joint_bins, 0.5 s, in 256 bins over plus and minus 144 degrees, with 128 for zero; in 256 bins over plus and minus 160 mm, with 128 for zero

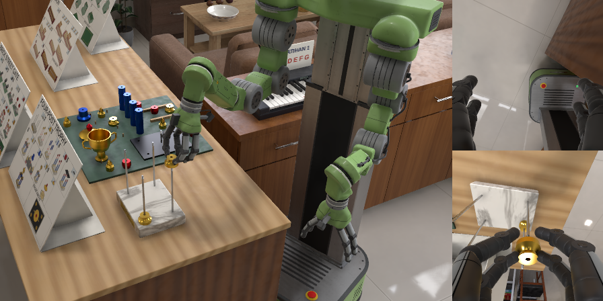R joints -6 -2 81 53 106 157 37, 568 -174 998, 28 -7 -96, 22 97 -1, 19, tips 18 -17 147, 18 17 147, -18 19 147, -18 -18 147. L joints 10 -38 68 83 120 148 -161, 384 252 794, 0 0 -100, 0 -100 0, 126, tips 18 74 147, 18 -74 147, -18 -74 147, -18 74 147. Torso joints 636. Base. Camera 1532 731 1956, -65 -49 -58, -63 78 4

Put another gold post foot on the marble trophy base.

128 127 126 130 129 127 129 38 128 128 128 128 128 128 128 127 128 128 128 128 128 128 128 128 128 128 128 255 128 128 128 128 128 128 128 128 128 128 128 128 128 128 128 128
